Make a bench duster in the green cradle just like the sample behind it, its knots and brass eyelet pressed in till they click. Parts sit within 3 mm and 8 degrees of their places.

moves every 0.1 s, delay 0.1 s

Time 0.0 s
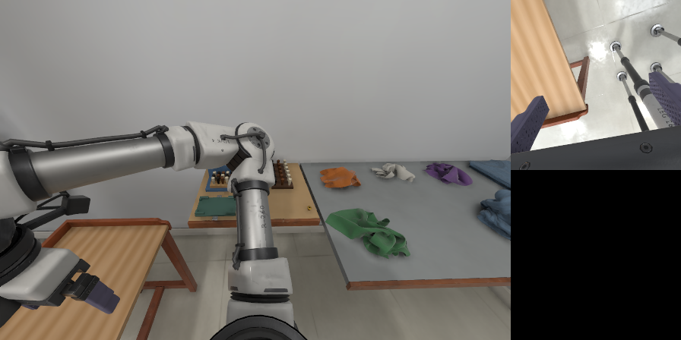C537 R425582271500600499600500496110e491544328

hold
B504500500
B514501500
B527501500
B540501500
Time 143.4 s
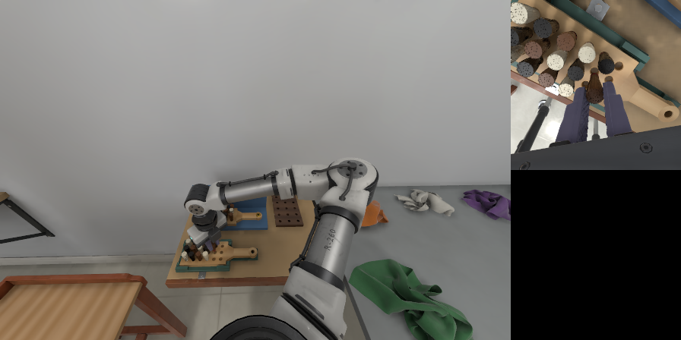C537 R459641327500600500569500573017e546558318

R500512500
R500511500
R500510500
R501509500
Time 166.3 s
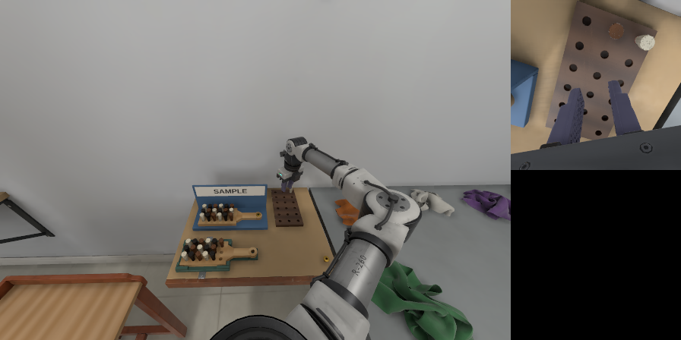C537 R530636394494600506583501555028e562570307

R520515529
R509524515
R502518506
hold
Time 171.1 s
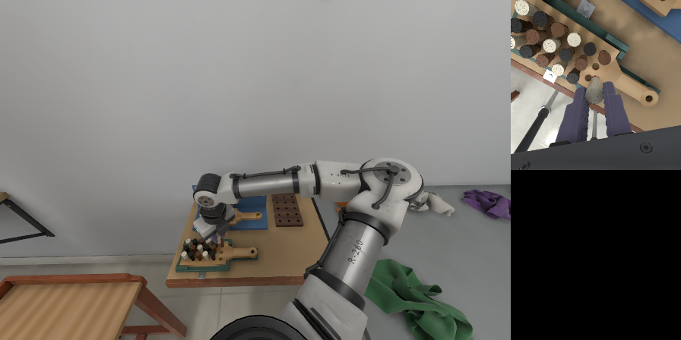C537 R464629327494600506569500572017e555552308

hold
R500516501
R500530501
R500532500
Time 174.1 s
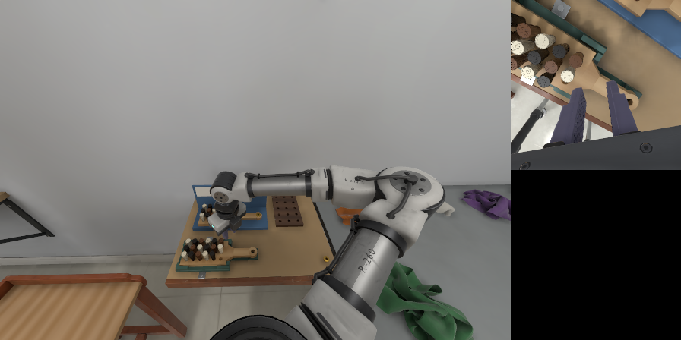C537 R475631334493600506569501572024e562554302

R541501533e514504483
R540501535
R539500536
R537500537
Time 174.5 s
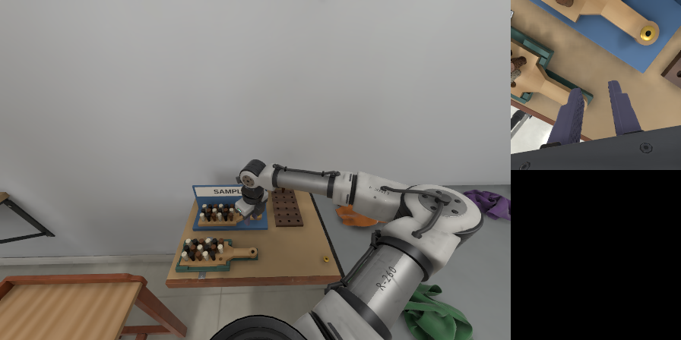C537 R492632349493600506569500572028e569557294

R536500539500501499500e500506502
R534500540500503499500e497504506
R532499541500505500500e495504509
R530499543501507500500e492507514
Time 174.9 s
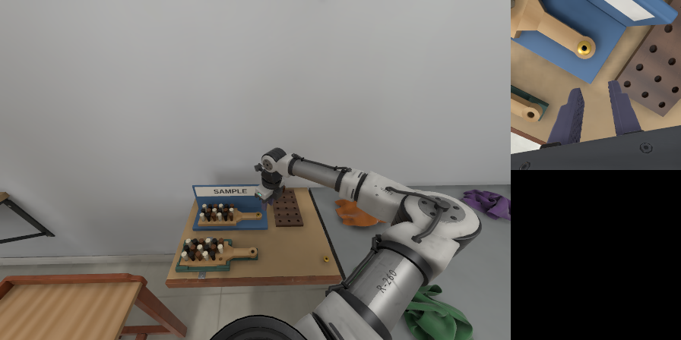C537 R508631366494600506570500571028e570561294

R528500544501507500500e489506517
R526500545501507500500
R524499546500508499500
R522499547500508499500
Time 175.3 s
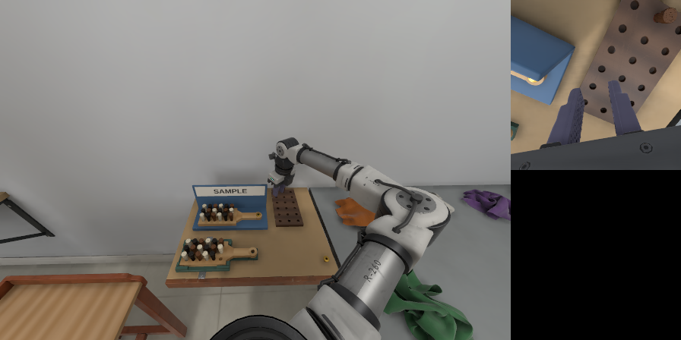C537 R519631382494600506576501565028e566564301

R519502548501507500500e474508528
R516511542501507500500
R512520534501506499500
R506528521501504499500
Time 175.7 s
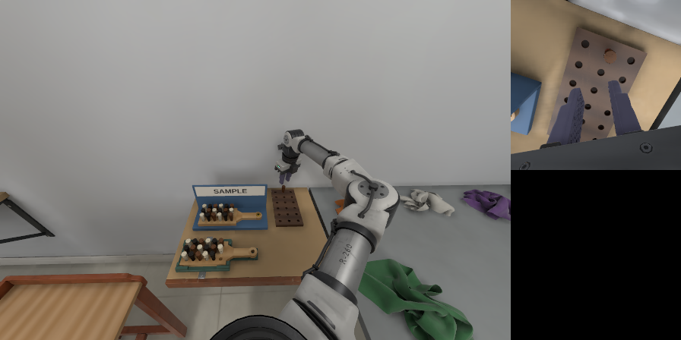C537 R530633404495600506583501555028e555568313

R501529509
R500518502
R500506500
hold
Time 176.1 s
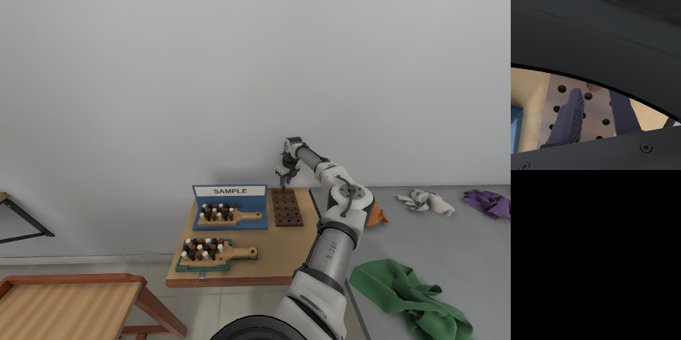C537 R531643410495600507585500552028e551575317

hold
R499506500
R499511500
R499514500e499503500
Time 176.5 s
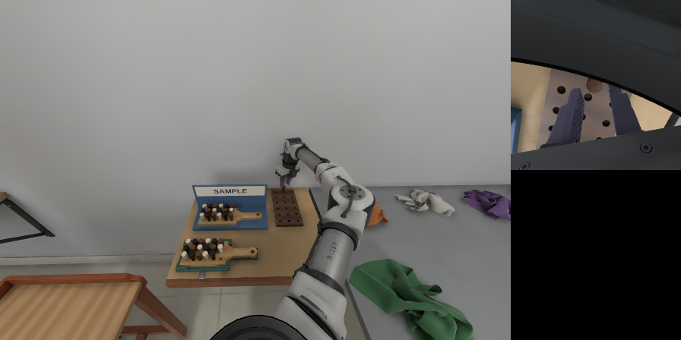C537 R531644410496600508585500552028e551576317

R500513500
R500508501
R500505500
hold
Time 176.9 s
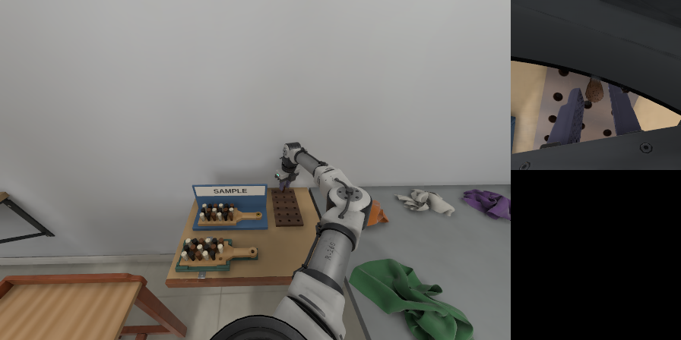C537 R531649410496600508585500552028e550577318

hold
R500500500500500500472
hold
hold
hold
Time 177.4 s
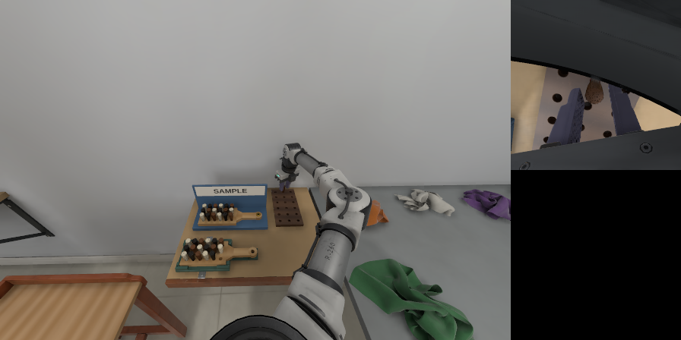C537 R531650410496600508585500552028e550578318

hold
hold
R500497500
R500482500
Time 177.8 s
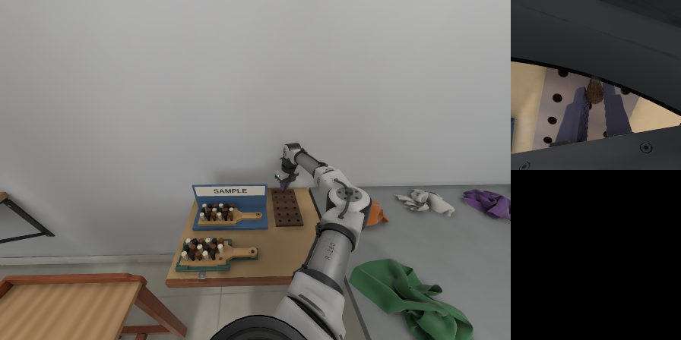C537 R531650410496600508585500552017e550578318

R499464499
R498452496500499500500e504474494
R496449490500498500500e507471491
R492459476500497500500e517473482
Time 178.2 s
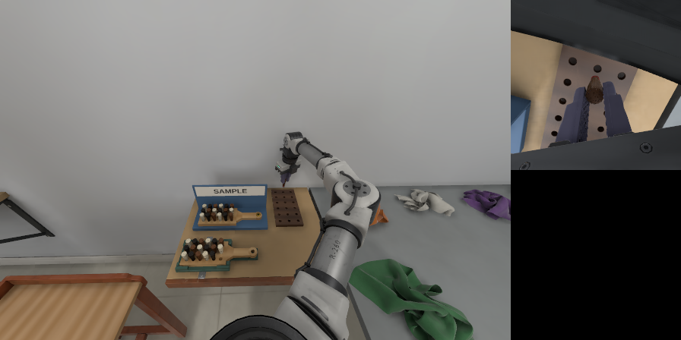C537 R531634409496600508585499553017e552571316

R486473462499496500500e525479472
R482487453499496500500e527484469
R479496449499496501500e526488468
R477501449499496501500e522490471
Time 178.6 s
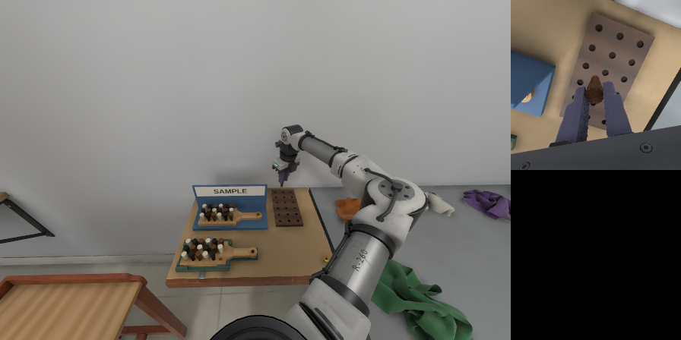C537 R524624392496600508582499557017e561561306

R474501450499496501500e517492475
R471501451499496500500e513492478
R470501452499496500500e510491481
R468501453500496501500e507492485
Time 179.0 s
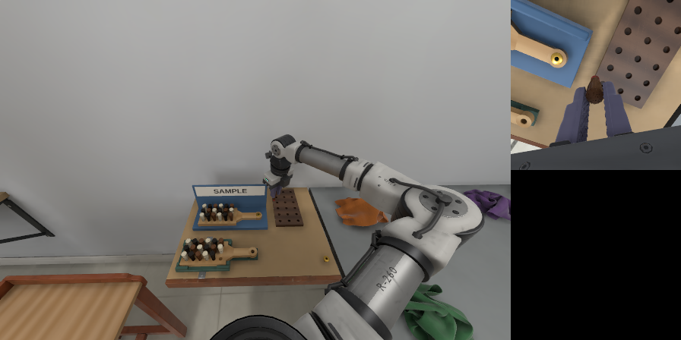C537 R515624373495600507579499562017e569557294

R466501455500496501500e504491489
R463501457499496500500
R461501458499496500500
R460501459499496501500
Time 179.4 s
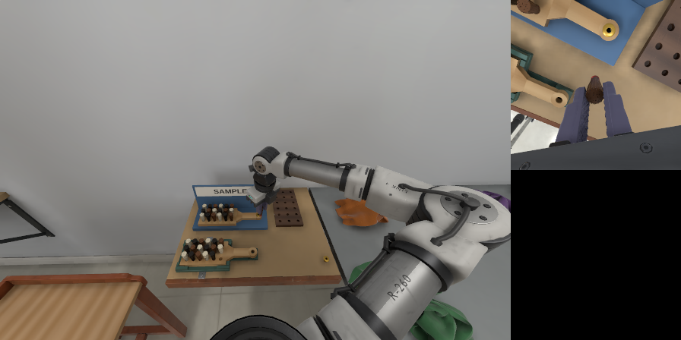C537 R498624350495600507575499567017e571553290

R459500461500496501500e490492510
R457500462500496500500e487493516
R456501463500496500500e485508525
R455501466e482511530
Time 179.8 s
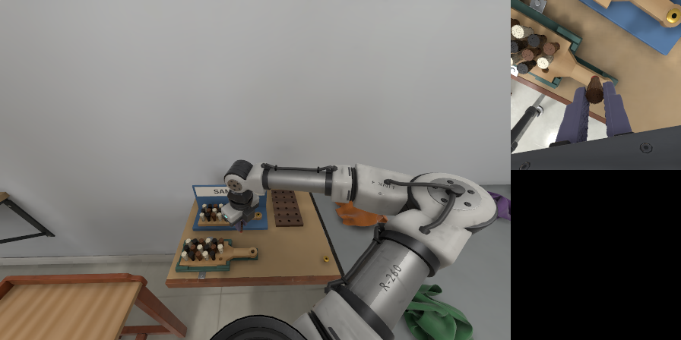C537 R483624335494600507571499570017e567550294

R458502469499498501500e475502530
R470510478
R483517488
R493513495
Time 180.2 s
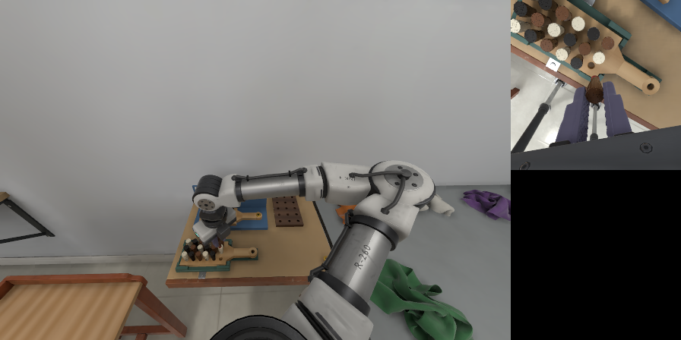C537 R466627322494600506569500573017e558552306

hold
R500500500
hold
R500503501
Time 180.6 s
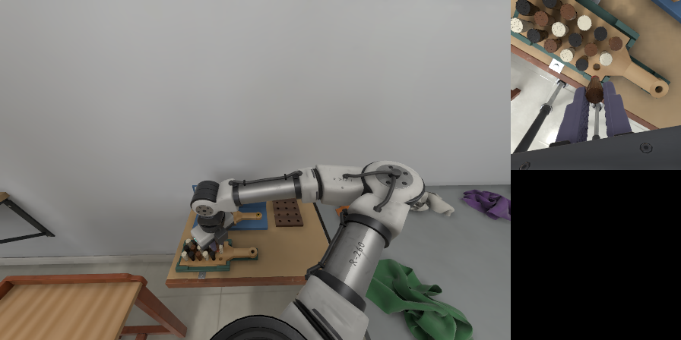C537 R464629321494600506569500573017e556554308

R501516501
R501529500
R501531500501500500500e496513507
R500525501e496510506
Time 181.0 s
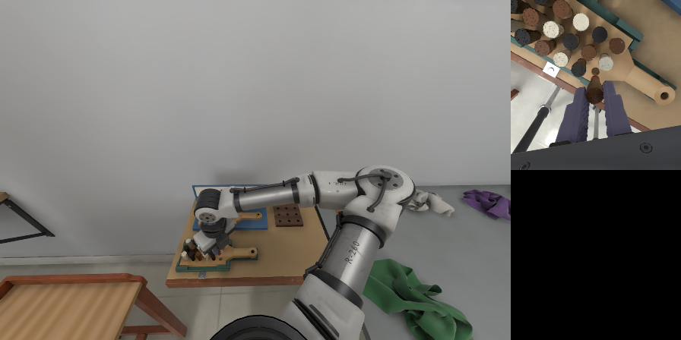C537 R465636321494600506569500573017e556557310

R500518501e498508504
R500514500e498507503
R500512500e499506503
R500511500
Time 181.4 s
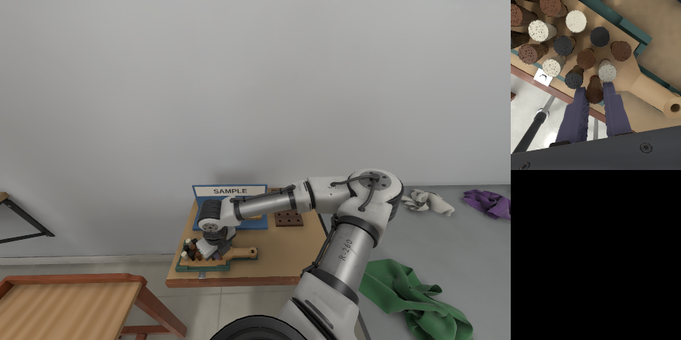C537 R465645321494600506569500573017e555561312

R500509500
R501510500
hold
hold
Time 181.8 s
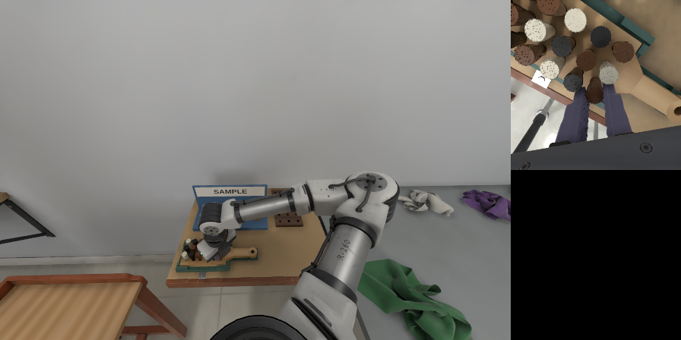C537 R464647321493600507569500573017e555563313

R501505500
R500501500499500499510
R500500500499500499507
hold
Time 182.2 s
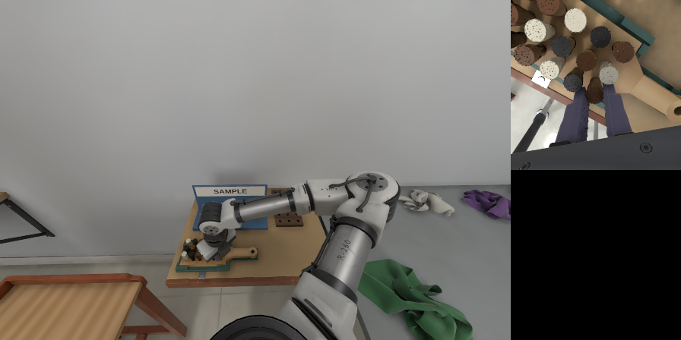C537 R464647321494600506569500573017e555563312

hold
R501497500
R501486500
R500475500
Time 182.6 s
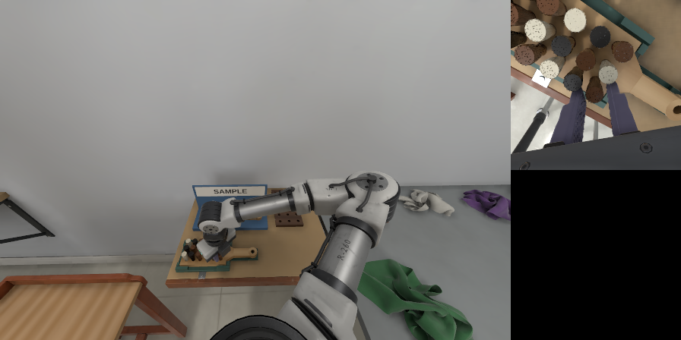C537 R465646321494600506569500573024e555562312

R501472500e503483492
R505477500500500500512e507485489
R522489501e521492477
R539501501e534501464
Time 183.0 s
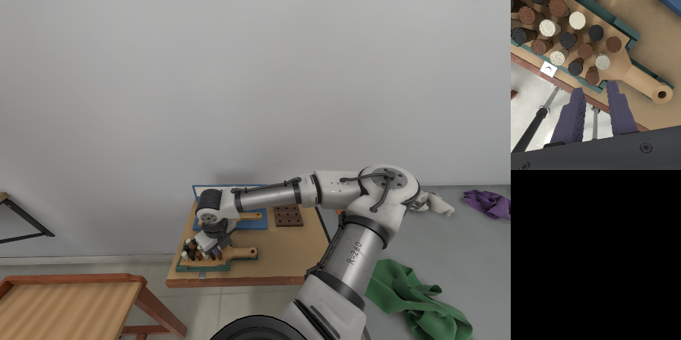C537 R467635321494600506569500573026e557556309

R550507501499500500500e537505455
R553509502499500499500e534504452
R554509502499500498500e530503451
R554508501498500498500e526503451
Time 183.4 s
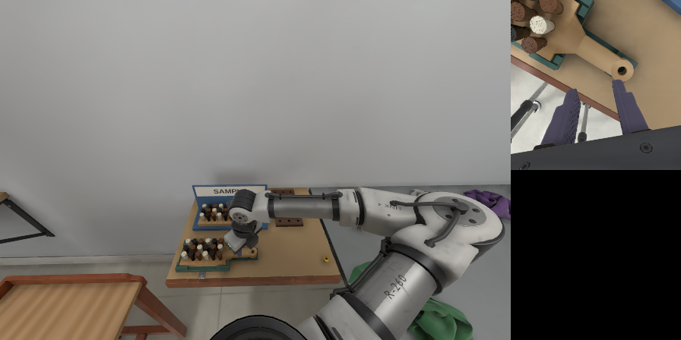C537 R488638322494600506569500573036e571557290

R554508501e520502452
R553508501498500498500e517500454
R553508501e512500457
R554508501499500498500
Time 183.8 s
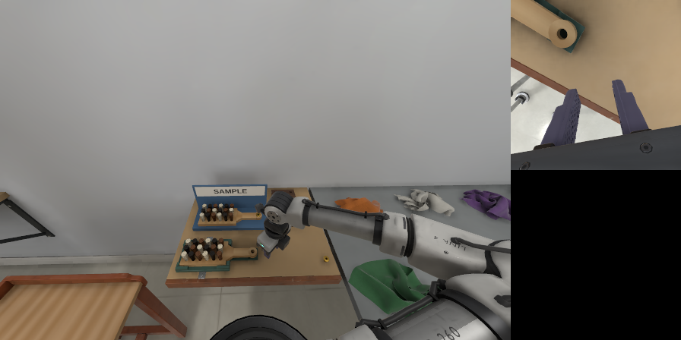C537 R511641323496600503568500573036e581558269

R554508501499501498500
R553508501498501498500
R553508501e502500473
R553507502499500499500
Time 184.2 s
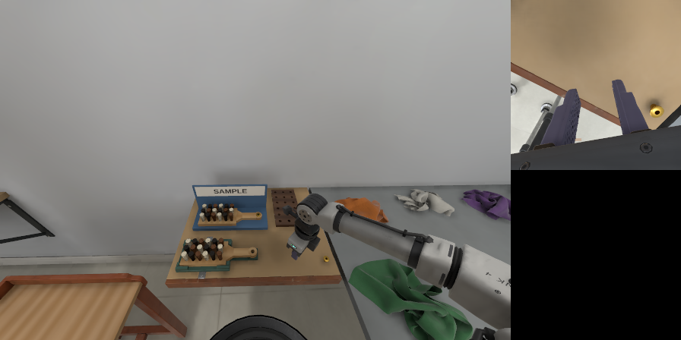C537 R531644324498600502569500572036e584560253

R554507501499500498500
R551509501499500498500
R537515501e501507493
R522520501
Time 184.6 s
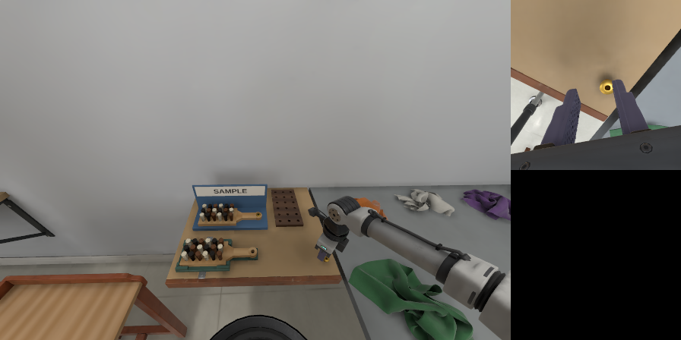C537 R556649324499600500569500572036e585562244

R510514501
hold
hold
R499500500
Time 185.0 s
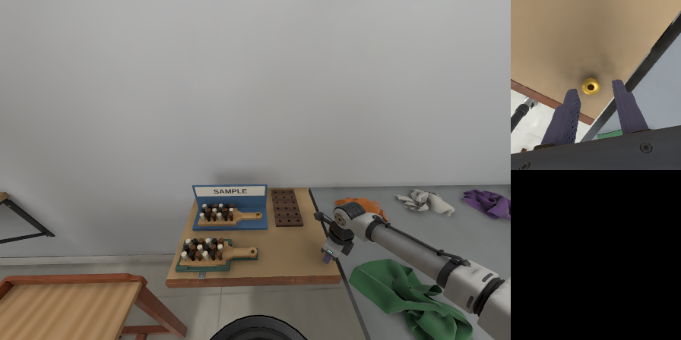C537 R560654325500600500569500572036e586565243

hold
hold
R497504499
R495508499
R496509500
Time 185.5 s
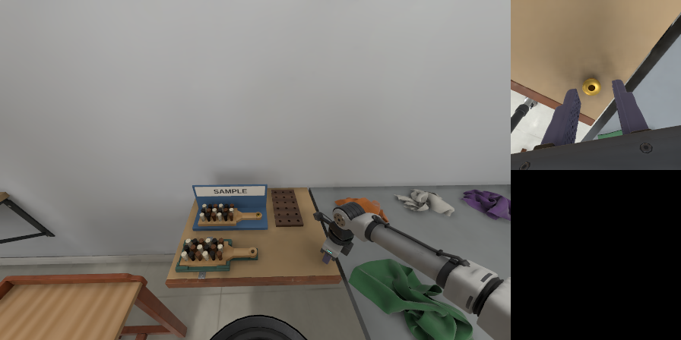C537 R559654325500600500569500572036e586565243

R499509500
R500506500
R500503500
hold
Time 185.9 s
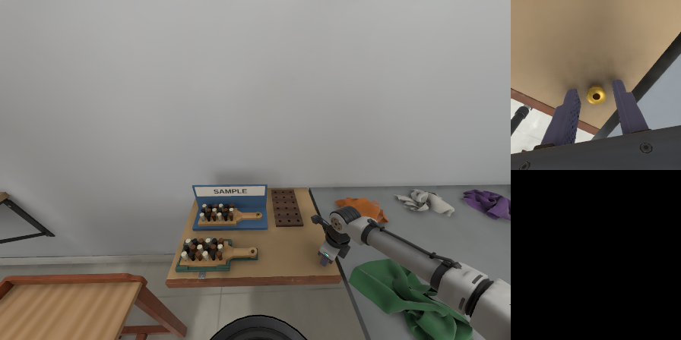C537 R558658324500600500569500572036e586567244

hold
R500500500500500500464
hold
hold
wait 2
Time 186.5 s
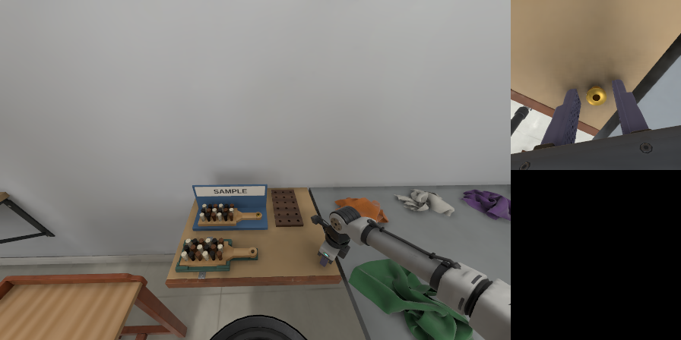C537 R558658324500600500569500572032e586567244

hold
hold
hold
R500498500
R499489500
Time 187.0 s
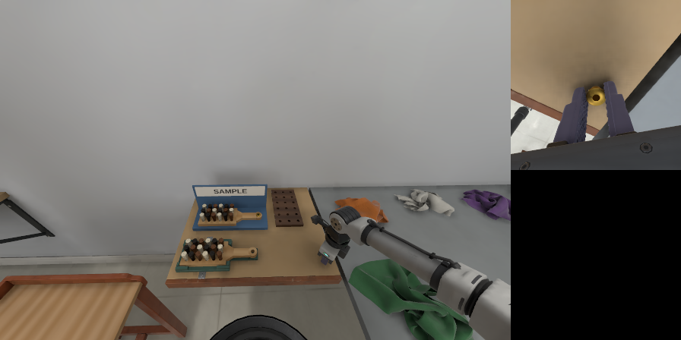C537 R558658324500600500569500572020e586567244

R496480501
R483479502e498485504
R469484502e498488512
R458489503e498492520
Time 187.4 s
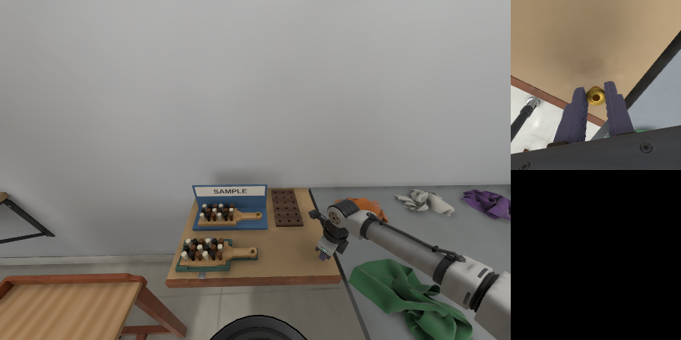C537 R553650325500600501569500572020e585563244

R453492504e498496526
R450493504e497496530
R450493504e495498534
R450493504e495498534
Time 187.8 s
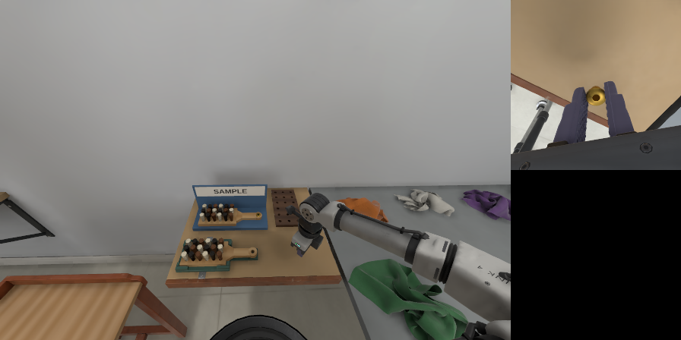C537 R533647326500600500569500572020e584561255

R450492504e492498538
R450493503e489497540
R450493504e487499542
R450493504e484499543
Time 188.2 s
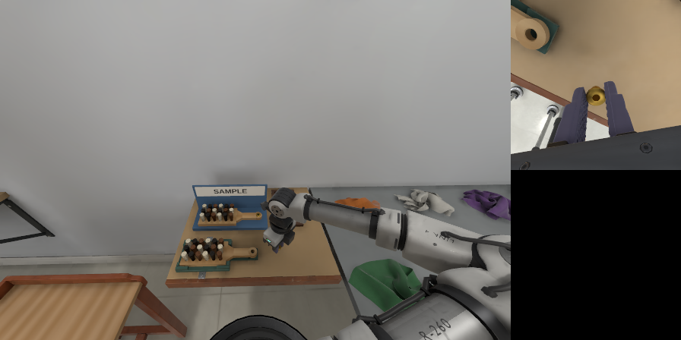C537 R511643327500600500569500572020e580559272

R452494503e482500542
R464502503e483502534
R477509502
R489508501
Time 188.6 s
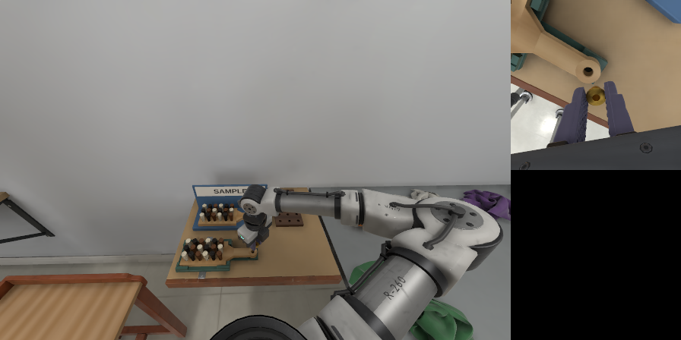C537 R494643328500600499569500572020e573559290

hold
R500500500501500500500
hold
hold
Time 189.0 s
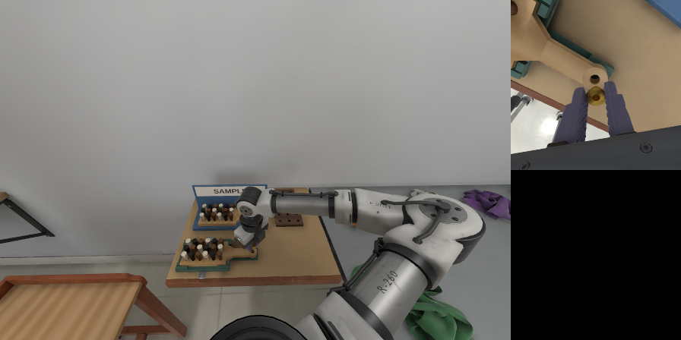C537 R492644329500600500569500572020e571561293

R499506500
R499512500
R499513500
R500512500
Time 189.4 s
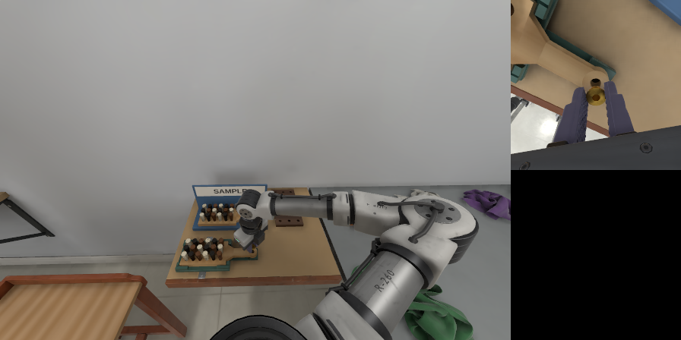C537 R492648328500600500569500572020e571562293

R500511501
R500510500
R500508500
R500506500
